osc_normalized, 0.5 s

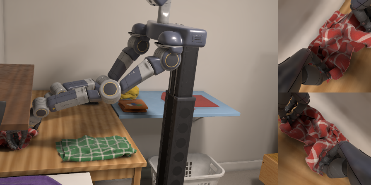R 657 -42 838, 3 0 -100, 100 -1 3, 0, tips 14 42 124, 21 48 125, 2 52 126, -12 48 122, -28 49 109. L 721 119 837, 2 -1 -100, -86 52 -2, 0, tips 16 -39 125, 21 -52 126, 8 -51 126, -13 -47 122, -28 -50 110. Base. Camera 658 1499 1493, -32 -91 -27, -95 31 9

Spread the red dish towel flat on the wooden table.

[-0.029, -0.029, 0.087, 0.006, -0.060, 0.004, 1.00, 0.000, 0.000, 0.000, 0.000, 0.000, 0.000, 0.000, 0.000, 0.000, 0.000, 0.000, 0.000, 0.000, 0.000, 0.000, -0.038, 0.002, 0.062, -0.050, -0.095, 0.029, 1.00, 0.000, 0.000, 0.000, 0.000, 0.000, 0.000, 0.000, 0.000, 0.000, 0.000, 0.000, 0.000, 0.000, 0.000, 0.000, 0.000, 0.000, 0.000]
